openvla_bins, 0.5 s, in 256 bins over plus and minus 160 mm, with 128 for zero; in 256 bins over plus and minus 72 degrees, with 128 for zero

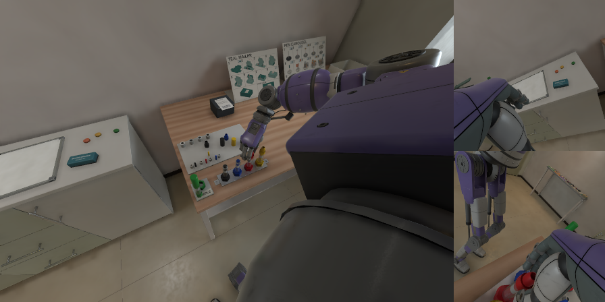R 96 13 609, -1 64 77, -62 60 -51, 31, tips 15 24 125, 23 70 126, 7 70 126, -10 40 66. L -468 72 112, 0 64 77, 71 54 -45, 96, tips 15 12 123, 21 -106 124, 4 -106 125, -13 -107 122. Base. Head -45 50. Camera 577, 0 -64 -77

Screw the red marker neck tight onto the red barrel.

128 128 129 128 64 51 81 128 128 128 128 128 128 128 128 128 128 128 128 128 128 128 128 128 128 255 128 128 128 128 128 128 128 128 128 128 128 128 128 128 128 128 128
